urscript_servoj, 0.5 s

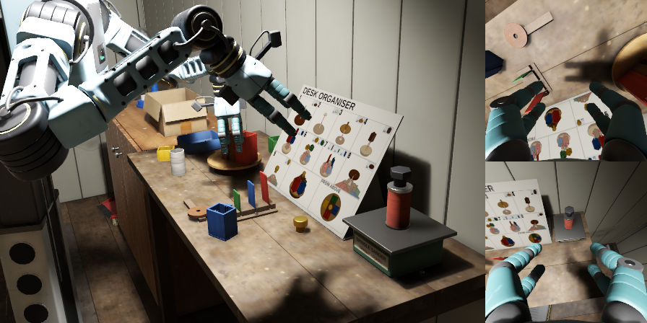R joints -17 60 30 133 62 -75 107, 470 -357 330, 68 10 -73, 14 -99 0, 69, tips 19 -42 131, 19 43 131, -19 42 131, -19 -42 131. L joints 45 26 -63 108 48 -101 -34, 417 61 152, 8 -1 -100, 20 98 0, 66, tips 19 41 131, 19 -41 131, -19 -41 131, -19 41 131. Torso joints 851. Base. Camera 274 -1208 567, 12 93 -34, 99 -15 -5
servoj([-0.2952, 1.0529, 0.5240, 2.3168, 1.0757, -1.3038, 1.8752]) # right
rq_move(98) # right
set_thumb([0.019, -0.042, 0.131]) # right
set_index([0.019, 0.043, 0.131]) # right
set_middle([-0.019, 0.042, 0.131]) # right
set_ring([-0.019, -0.042, 0.131]) # right
servoj([0.7914, 0.4490, -1.1073, 1.8856, 0.8438, -1.7674, -0.5965]) # left
rq_move(104) # left
set_thumb([0.019, 0.041, 0.131]) # left
set_index([0.019, -0.041, 0.131]) # left
set_middle([-0.019, -0.041, 0.131]) # left
set_ring([-0.019, 0.041, 0.131]) # left
set_torso([0.851])
set_base([0.000, 0.000, 0.0000])

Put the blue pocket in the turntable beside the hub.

servoj([-0.2656, 1.0885, 0.4757, 2.3038, 1.0704, -1.2888, 1.9042]) # right
rq_move(97) # right
set_thumb([0.019, -0.043, 0.131]) # right
set_index([0.019, 0.042, 0.131]) # right
set_middle([-0.019, 0.043, 0.131]) # right
set_ring([-0.019, -0.043, 0.131]) # right
servoj([0.7923, 0.4561, -1.1007, 1.8666, 0.8511, -1.7541, -0.6178]) # left
set_thumb([0.019, 0.042, 0.131]) # left
set_index([0.019, -0.042, 0.131]) # left
set_base([-0.046, -0.038, -0.0002])
